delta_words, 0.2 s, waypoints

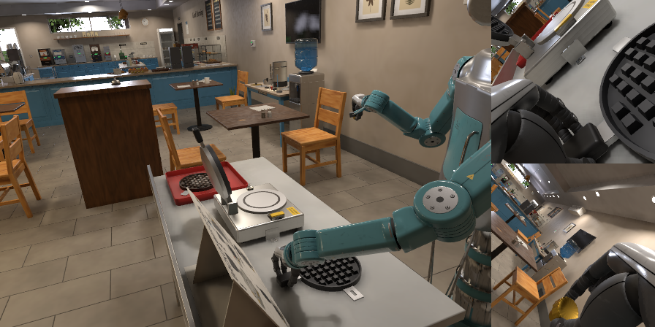R 454 346 1432, 7 78 62, -8 -61 79, 13, tips 16 27 124, 16 65 126, 7 45 63. L 73 632 761, -6 99 12, 40 13 -91, 27, tips 15 -25 124, 21 -66 125, 4 -67 125. Base. Camera 652, -2 35 93, 100 6 0

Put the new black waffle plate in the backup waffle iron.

R near 1 close 13t501516495i501484494m500500500 L right 9 near 17 ccw 8 close 15t502481495i499513496m500507498
